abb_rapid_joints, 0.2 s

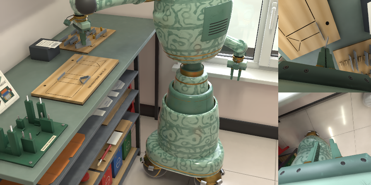R joints 34 -10 142 92 148 79 80, 3 -377 549, 1 1 -100, -87 -50 -1, 30. L joints 87 95 -96 121 108 -88 -41, 333 454 897, 1 -1 -100, 100 -6 1, 1. Torso joints 310. Base. Camera -1242 1246 1652, 69 -50 -52, -59 -80 -2
T_ROB_R: MoveAbsJ [33.8,-9.7,141.8,92.1,147.9,79.5,79.7], vmax, fine, tool0;
T_ROB_R: g_MoveTo 30.1;
T_ROB_L: MoveAbsJ [86.8,95.3,-96.1,121.0,107.5,-87.5,-41.1], vmax, fine, tool0;
T_ROB_L: g_MoveTo 0.9;
Set_torso [309.7];
Set_base [0.0,0.0,0.0];

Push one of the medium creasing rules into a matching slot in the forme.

T_ROB_R: MoveAbsJ [33.9,-9.7,141.8,92.1,147.8,79.4,79.7], vmax, fine, tool0;
T_ROB_L: MoveAbsJ [86.0,102.0,-96.5,120.5,108.5,-86.3,-58.5], vmax, fine, tool0;
T_ROB_L: g_MoveTo 0.0;
Set_base [-0.1,0.0,0.0];
